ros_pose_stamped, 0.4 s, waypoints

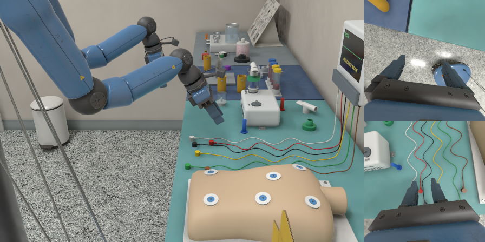R 600 -13 115, 50 -10 -86, -26 -96 -4, 34. L 504 376 124, 24 -1 -97, -27 -96 -6, 94. Base. Camera 227 -1056 633, 21 88 -43, 97 -25 -3
right_pose: {position: {x: 0.6003, y: -0.0131, z: 0.1145}, orientation: {x: 0.954, y: -0.135, z: 0.266, w: 0.015}}
right_gripper: {position: 0.0340}
left_pose: {position: {x: 0.5041, y: 0.3759, z: 0.1240}, orientation: {x: -0.982, y: 0.141, z: -0.121, w: 0.015}}
left_gripper: {position: 0.0940}
base: {forward: 0.0000, left: 0.0000, turn_left: 0.000}

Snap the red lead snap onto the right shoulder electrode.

right_pose: {position: {x: 0.5915, y: 0.0239, z: 0.0446}, orientation: {x: 0.945, y: -0.076, z: 0.316, w: 0.026}}
left_pose: {position: {x: 0.5043, y: 0.3761, z: 0.1237}, orientation: {x: -0.982, y: 0.141, z: -0.122, w: 0.014}}
base: {forward: 0.0000, left: 0.0001, turn_left: 0.000}
